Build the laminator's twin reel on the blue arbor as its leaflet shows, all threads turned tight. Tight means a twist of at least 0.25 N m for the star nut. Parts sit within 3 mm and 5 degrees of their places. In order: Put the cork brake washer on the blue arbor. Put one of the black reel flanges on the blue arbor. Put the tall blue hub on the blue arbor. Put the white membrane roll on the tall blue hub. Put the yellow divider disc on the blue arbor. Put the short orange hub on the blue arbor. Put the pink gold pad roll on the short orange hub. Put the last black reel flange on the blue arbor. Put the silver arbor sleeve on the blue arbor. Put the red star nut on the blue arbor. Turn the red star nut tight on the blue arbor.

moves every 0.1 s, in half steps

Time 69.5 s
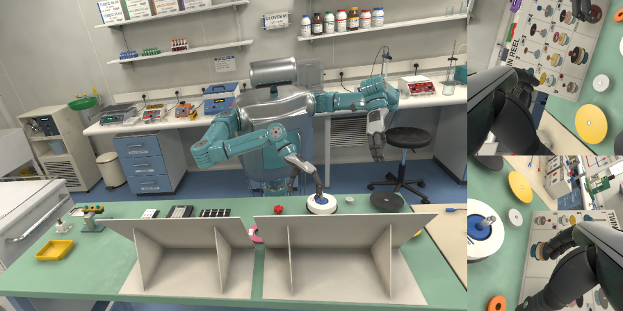C528 R541648443483594471582498443081t515497625i521593625m504593626e460618482 L611627451528594482553500585096t515526615i521380615m504380617e652608532

R437446450481510520500t500511500i500488500m500489500 L523592445508508512500
R452456463485508516500t500511500i500494500m500490500 L523590445505506511500
R469472475490506511500t500511500i500495500m500495500 L523590445505506511500
R483486488t500504500i500496500m500496500 L524590443505506511500
Rt500503500 L522592443507506510500
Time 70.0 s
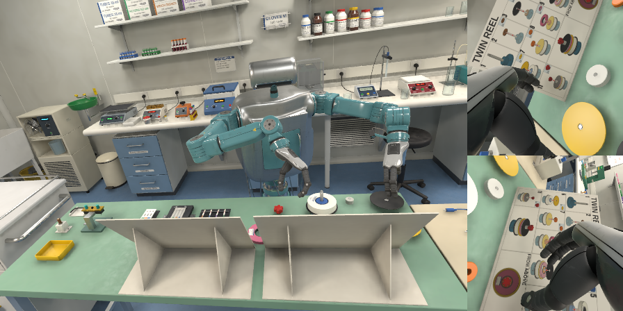C528 R531640436471588463579500439057t515510625i521582625m504582626e457612482 L617651437516598487558501581096t515526615i521380615m504380617e648620528

R500500500t500502500 L522590448506506508500
Rt500511499i500494499m500496499 L519584456504506509500
Rt500500499i500499500m500499500 L512566473503504507500
Rt500499500m500501500 L505546487502502504500
Rt500496500m500502500 L500522496
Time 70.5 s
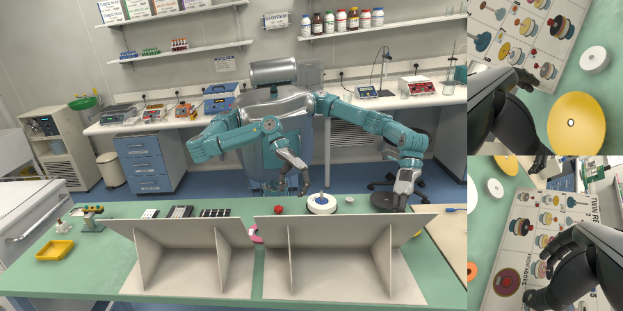C528 R531640436471588463579500439052t515513624i521580625m504580625e457612482 L620668429510599490561502579096t515526615i521380615m504380617e639628522

L500506500
Ri500501500
hold
hold
L500510500
L499522498
